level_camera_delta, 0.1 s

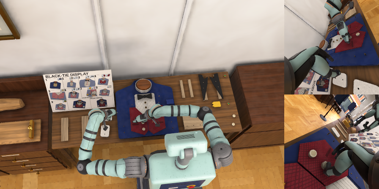R 45 1866 623, -5 100 4, -99 -5 -11, 17, tips 14 19 90, 14 60 91, 5 37 62. L -129 1760 619, 0 100 0, -72 0 -69, 21, tips 13 -16 105, 13 -62 106, 6 -36 62. Base. Camera 2761, 3 91 40, 100 -3 0

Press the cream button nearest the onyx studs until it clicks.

R500507500500500500501t500500500i500500500m500500500 L500500500500500500501t500500500i500500500m500500500 B500500500
